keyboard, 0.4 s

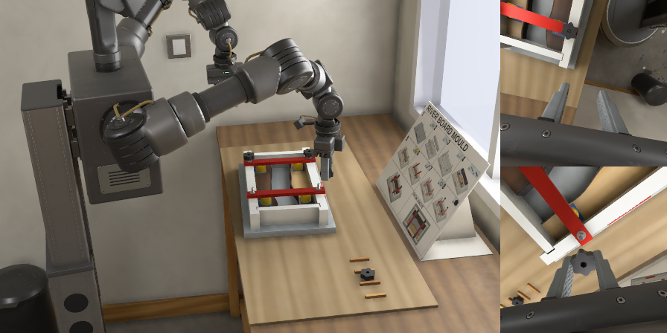R 179 878 1673, 0 100 0, 33 0 94, 30. L -97 768 1939, 0 100 0, -99 0 -12, 42. Base. Camera 1904, -2 45 89, 100 4 0

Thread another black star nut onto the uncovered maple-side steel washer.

R> a16 f14 w7 q6 x30
